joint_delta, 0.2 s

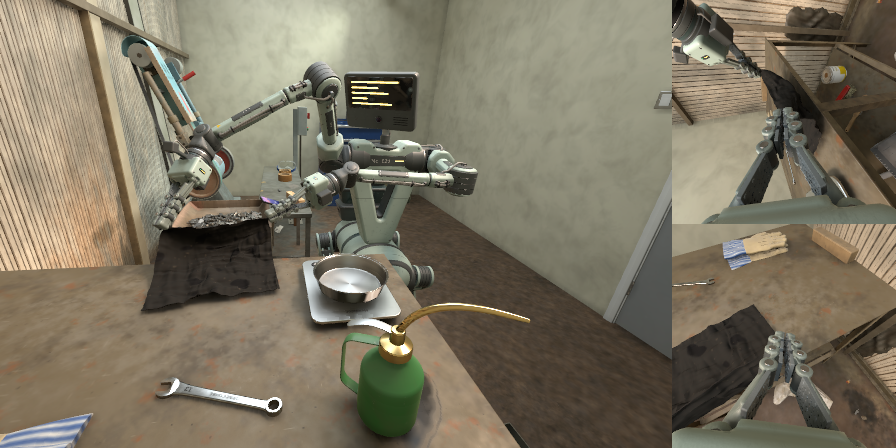R joints 137 9 115 98 102 48 -80, 542 -668 108, 70 -32 -64, -56 -81 -20, 2. L joints 89 -12 -88 84 -143 35 -23, 493 -428 101, 37 -87 -33, -30 22 -93, 1. Torso joints 194. Camera 1224 -418 370, -91 19 -37, 18 98 5

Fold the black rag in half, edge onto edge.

R509520488522490511467502 L488488499516514516513499 T502
